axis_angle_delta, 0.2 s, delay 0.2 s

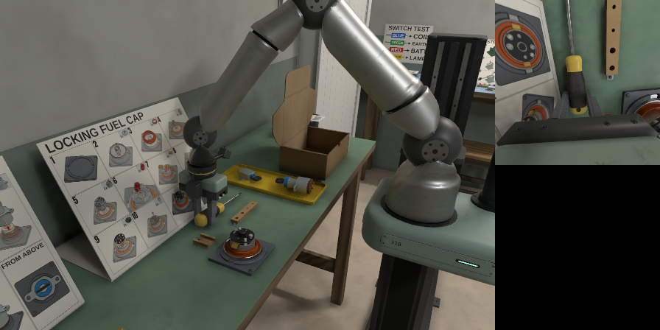R 241 -459 816, -1 0 -100, 1 100 0, 31. Base. Camera 915 37 1327, -80 -44 -40, -49 87 1

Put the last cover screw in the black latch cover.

position: 0.0 0.0 -0.4; rotation: -0.22 -0.97 0.12 0.8; gripper: 4.2
base: 0.0 0.0 0.0
